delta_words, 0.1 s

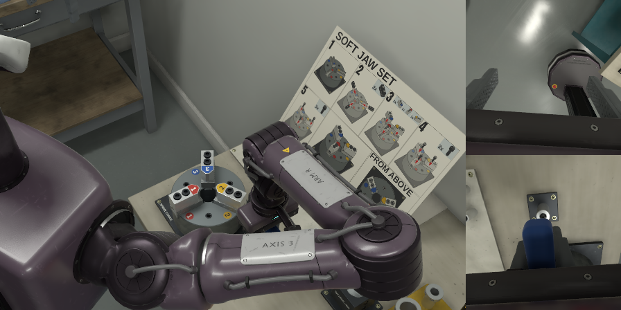R 75 997 597, 0 100 0, -85 0 -53, 19. L -378 759 1021, 0 100 0, 86 0 -51, 110. Base. Camera 1973, 1 78 63, 100 -1 0

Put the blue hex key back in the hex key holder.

R down 9 tipaway 0 close 19 L right 0 tipaway 0 B500500500
